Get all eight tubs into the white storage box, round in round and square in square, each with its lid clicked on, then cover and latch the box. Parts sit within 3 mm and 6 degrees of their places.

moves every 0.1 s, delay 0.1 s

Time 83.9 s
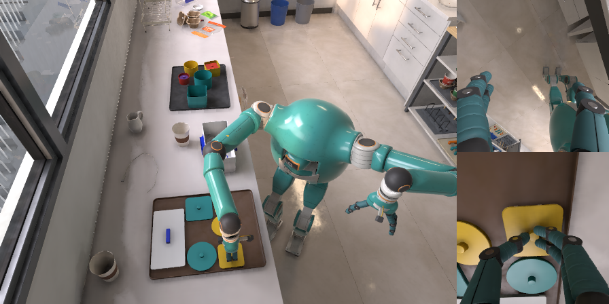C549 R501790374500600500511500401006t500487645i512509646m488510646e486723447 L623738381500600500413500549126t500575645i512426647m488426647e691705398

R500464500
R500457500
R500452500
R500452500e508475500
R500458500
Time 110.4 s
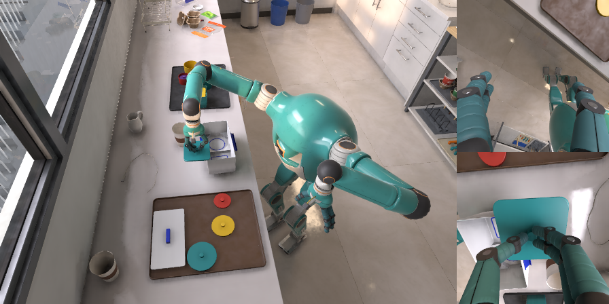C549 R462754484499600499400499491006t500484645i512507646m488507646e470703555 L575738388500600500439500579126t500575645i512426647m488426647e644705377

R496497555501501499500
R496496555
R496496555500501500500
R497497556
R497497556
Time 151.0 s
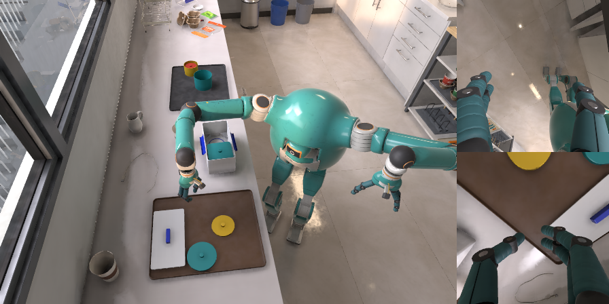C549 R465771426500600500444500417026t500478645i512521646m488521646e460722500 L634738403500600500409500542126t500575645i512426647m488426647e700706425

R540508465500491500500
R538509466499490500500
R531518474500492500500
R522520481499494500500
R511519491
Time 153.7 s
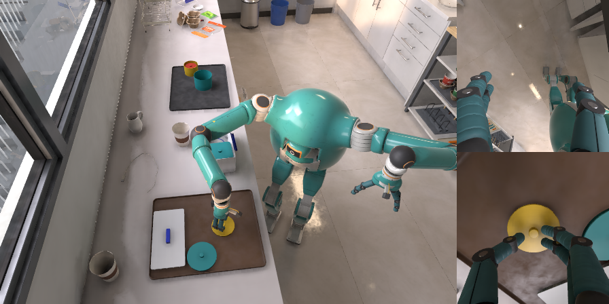C549 R493788406500600500458500409026t500478645i512521646m488521646e471732477 L634738403500600500409500542126t500575645i512426647m488426647e701705425

R500505500
R500504500m500500501
Rt500502500i500498500m500499500
Rt500506498i500495499m500496499
Rt500511497i500492498m500493498
Rt500512496i500491497m500491497
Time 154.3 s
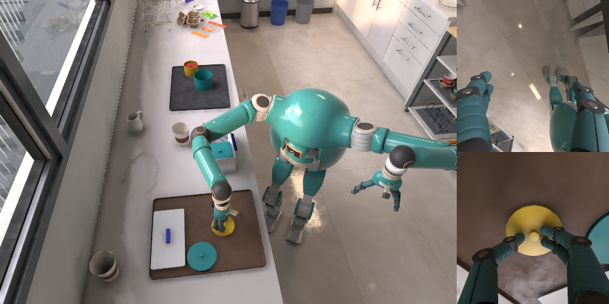C549 R493790406500600499458499409022t500480644i512519646m488519646e471733477 L634738403500600500409500542126t500575645i512426647m488426647e701705425

Rt500513495i500489497m500489497
Rt500511496
Rt500511496i500492498m500492498
Ri500492498m500492498
Rt500511496
Ri500491497m500491497
Rt500509497i500493498m500493498
R499501500t500503499i500498499m500498499e500496500
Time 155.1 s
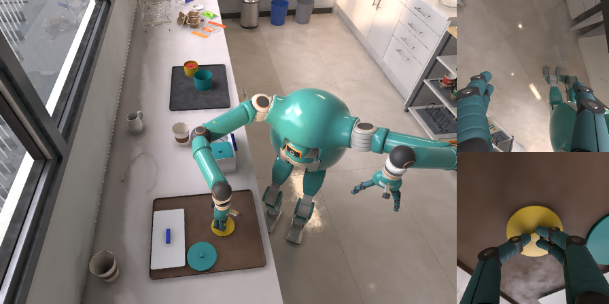C549 R493790406500600499458499409007t500488643i512512645m488512644e470734477 L634738403500600500409500542126t500575645i512426647m488426647e701705425

R499500500t500499500i500501500m500501500
R499499500t500498500i500502500m500502500
hold
R500497500
R500496500
hold
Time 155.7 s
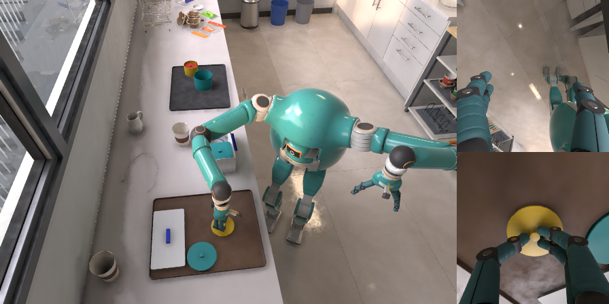C549 R493789406500600500458500409011t500486643i512514645m488514645e471732477 L634738403500600500409500542126t500575645i512426647m488426647e701705425

hold
R500501499
R500503499
R500505500
R500505500
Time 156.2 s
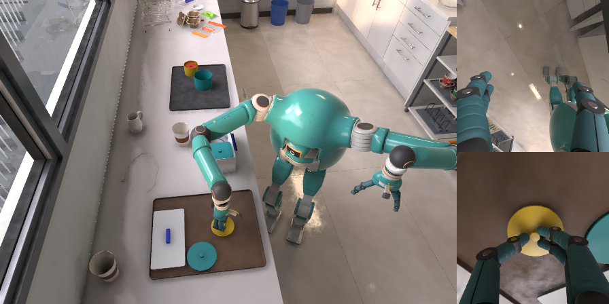C549 R493790406500600500458500409011t500486643i512514645m488514645e471732477 L634738403500600500409500542126t500575645i512426647m488426647e701705425

R500503500i500500499
hold
Rm500501500
hold
Rt500499502i500506502m500505502
Rt500499503
Ri500505502
hold
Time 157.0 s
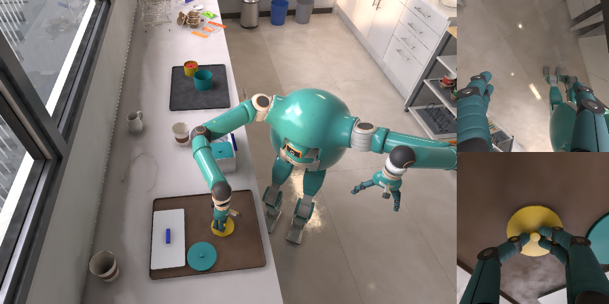C549 R493790406500600500458499409014t500487644i512518645m488517645e471733477 L634738403500600500409500542126t500575645i512426647m488426647e701705425

Rt500502499i500497500m500497500
Rt500509496i500491498m500492498
Rt500514493i500487496m500488496
Rm500489496
Rt500513494i500491497m500489497
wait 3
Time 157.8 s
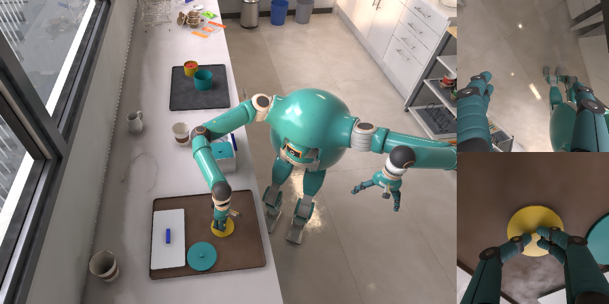C549 R493790406499600499458499409007t500489644i512513645m488513645e471733477 L634738403500600500409500542126t500575645i512426647m488426647e701705425

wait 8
R500502500t500507498i500496499m500495499
R500500500t500500499i500499500m500499500
R500499500t500498500i500501500m500501500
R500499500t500497500i500503500m500503500
R500497500
R500496500
Rt500498500
R499500499t500496501i500502501m500502501
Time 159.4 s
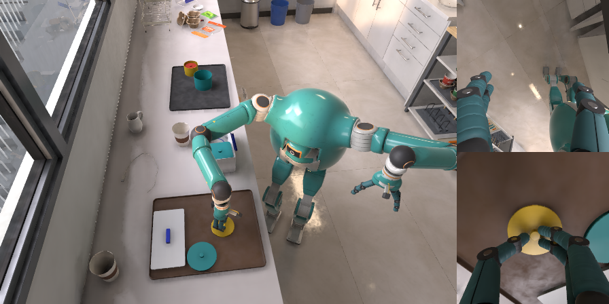C549 R493789406500600500458500409013t500486644i512516645m488516645e471732477 L634738403500600500409500542126t500575645i512426647m488426647e701705425

R499502499t500495501i500502501m500502501
R500503499t500496501i500502501m500502501
R500505500t500497501
R500505500i500501500m500501500
Rm500502501
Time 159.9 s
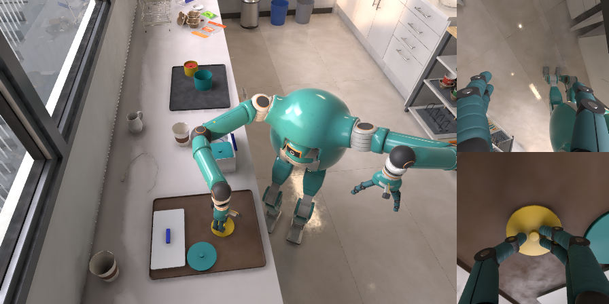C549 R493790405500600499458499409020t500481645i512518646m488518646e471733477 L634738403500600500409500542126t500575645i512426647m488426647e701705425

Rt500498501i500502501
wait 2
Rt500503501i500496501m500496501
Ri500496500
Rt500504500i500495500m500495500
Rt500506500i500494500m500494500
Rt500506500i500495500m500494500
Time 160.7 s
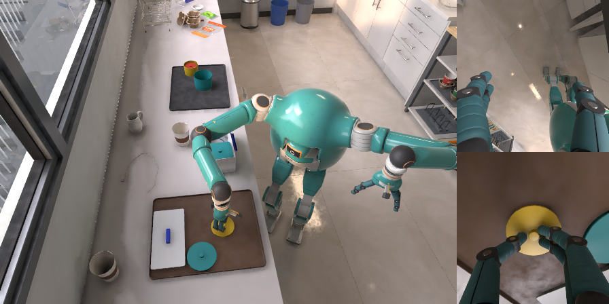C549 R493790405500600499458499409016t500482646i512515647m488516647e471733477 L634738403500600500409500542126t500575645i512426647m488426647e701705425

Rt500506500i500495500m500494500
Rt500507499i500499499m500498499
Rt500505498i500496498m500496498
Rt500511495i500491496m500491496
R499505500t500516492i500485494m500486494
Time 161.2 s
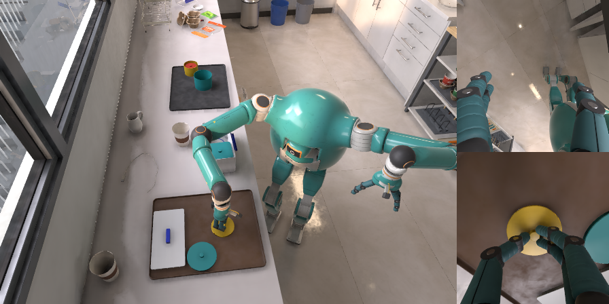C549 R493790406500600500458500409009t500487646i512512647m488513647e471733477 L634738403500600500409500542126t500575645i512426647m488426647e701705425

Rt500518491i500484493m500484493
Ri500485494m500485494
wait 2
R499493500
R499480500
R500465500500500500500
R500457501
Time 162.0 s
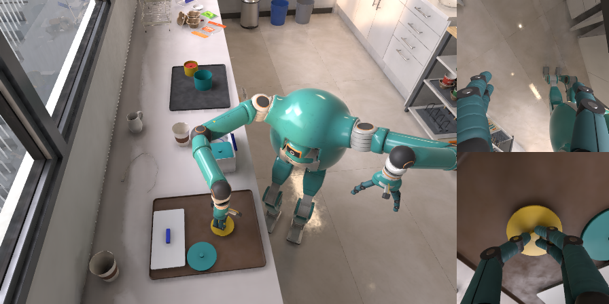C549 R493786405500600500458500409006t500488645i512510646m488511646e471731477 L634738403500600500409500542126t500575645i512426647m488426647e701705425

R500451500
R500451500e505475498
R500458500e506476497
R500467500
R500482500
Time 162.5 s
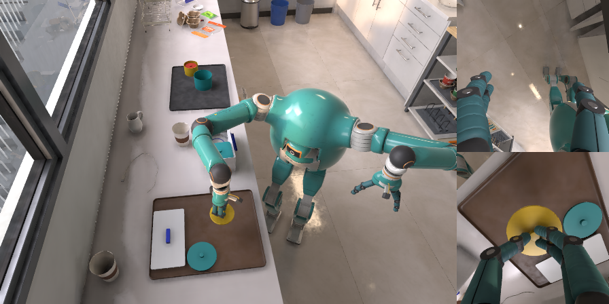C549 R493761406500600500458500409006t500488645i512510646m488511646e473719476 L634738403500600500409500542126t500575645i512426647m488426647e701705425

hold
hold
hold
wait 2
B499498495
B498496488
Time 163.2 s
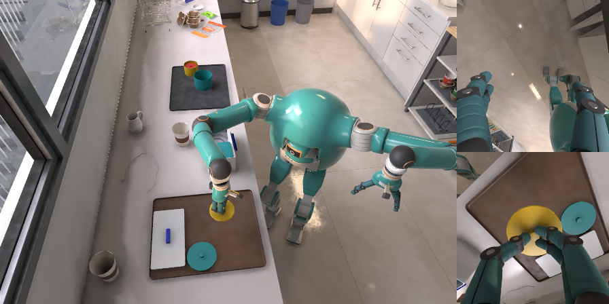C549 R493757406500600500458500409006t500488645i512510646m488511646e474717475 L634738403500600500409500542126t500575645i512426647m488426647e701705425

B497493479
B496490471
B494487463
B493484455
B492482448
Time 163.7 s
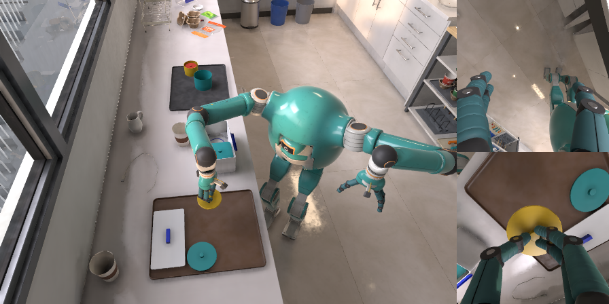C549 R475757425500600500447500415006t500488645i512510646m488511646e465717497 L615738405500600500415500553126t500575645i512426647m488426647e684705419

B491480442
B490479437
B489477431
B488475427
B487474423
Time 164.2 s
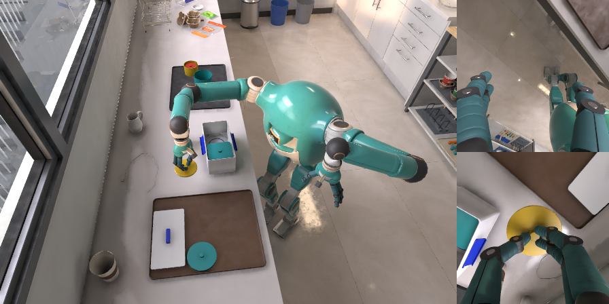C549 R450757464500600500430500429006t500488645i512510646m488511646e457717531 L582738413500600500429500570126t500575645i512426647m488426647e656705412

B487474421
B487473419
B486472419
B486472419
B487473420
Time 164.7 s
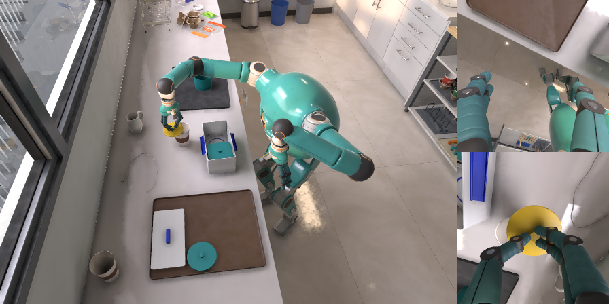C549 R431757525500600500412500453006t500488645i512510646m488511646e457717586 L541738437501600500453500589126t500575645i512426647m488426647e612705414

B487474422
B487475425
B488476428
B490478433
B491479439
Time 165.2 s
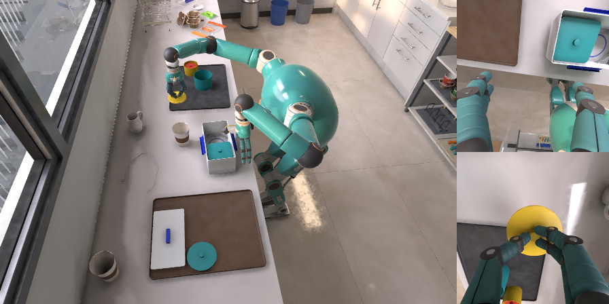C549 R432757591500600500401500483006t500488645i512510646m488511646e478717646 L510738473500600500483500599126t500575645i512426647m488426647e565705431

B491481445
B492484451
B493486458
B495488466
B497491475
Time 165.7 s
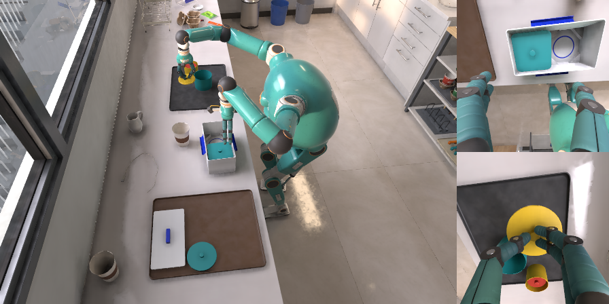C549 R441757627500600500400500501006t500488645i512510646m488511646e497717672 L497738497500600500501500600126t500575645i512426647m488426647e544705445

B498494483
B499497491
hold
hold
hold
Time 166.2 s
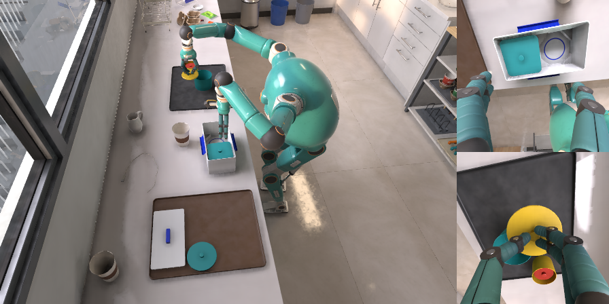C549 R443757633500600500400500504006t500488645i512510646m488511646e500717677 L495738501500600500504500600126t500575645i512426647m488426647e541705448

hold
R500500502
R501501511500503500500
R501502522500506500500
R501502534500509500500
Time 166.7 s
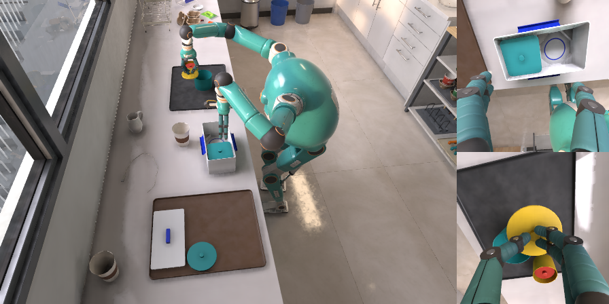C549 R443757638500600500400500508006t500488645i512510646m488511646e502717680 L495738501500600500504500600126t500575645i512426647m488426647e541705448

R502503542500511500500
R502503547500513500500
R502504550500514500500
R502504551500513500500e520499522
R502504552500512500500e519497519
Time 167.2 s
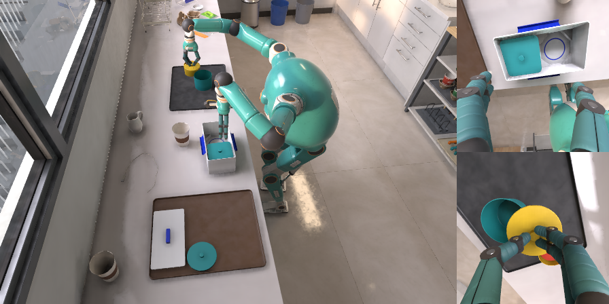C549 R444759663500600500405500532006t500488645i512510646m488511646e511718692 L495738501500600500504500600126t500575645i512426647m488426647e541705448

R502503552500511500500t500516492i500485493
R502504552500511500500
R502504551500512500500
R502505548500512500500
R501511538501509500500
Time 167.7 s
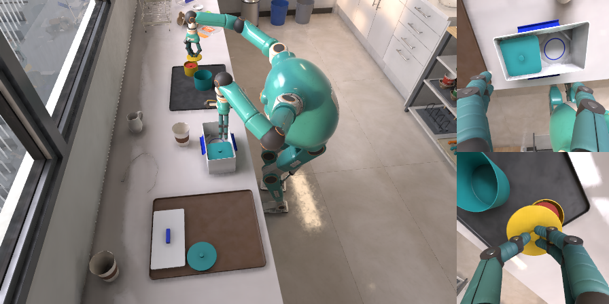C549 R445761689500600499413500550006t500488645i512510646m488511646e517718698 L495738501500600500504500600126t500575645i512426647m488426647e541705448

R500519526501506500500
R500519513
R500515504500501500500
R500509500
R500505499
